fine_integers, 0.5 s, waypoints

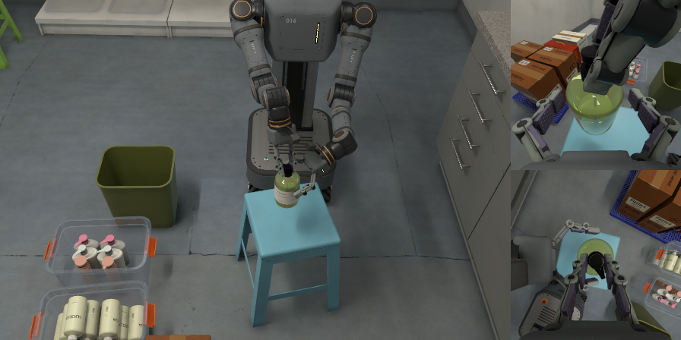R 667 -55 742, 34 17 -92, 45 -89 0, 27. L 675 -56 677, 41 -81 -42, -89 -45 -2, 106. Camera 1706 -129 1844, -68 -2 -73, -3 100 0
66705,-5492,74246,-29146,-6878,-5770,2741,67471,-5560,67743,19197,-11971,12401,10600

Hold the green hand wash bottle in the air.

66654,-5505,74448,-29133,-6873,-5808,0,67377,-5484,67790,19191,-11967,12403,6998
